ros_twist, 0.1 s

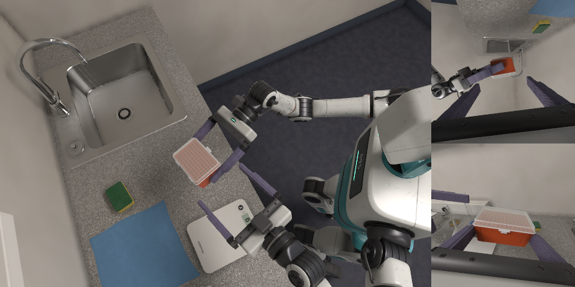R 577 161 242, 44 83 -34, 83 -52 -22, 120. L 485 224 308, 85 -49 -21, 49 87 -7, 125. Camera 392 410 1003, 20 -38 -90, -94 -33 -7

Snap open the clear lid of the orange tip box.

right_twist: {linear: {x: -0.008, y: 0.027, z: -0.002}, angular: {x: -0.06, y: -0.55, z: 0.03}}
right_gripper: {position: 0.115}
left_twist: {linear: {x: 0.051, y: -0.013, z: -0.014}, angular: {x: 0.15, y: -0.05, z: -0.06}}
left_gripper: {position: 0.128}
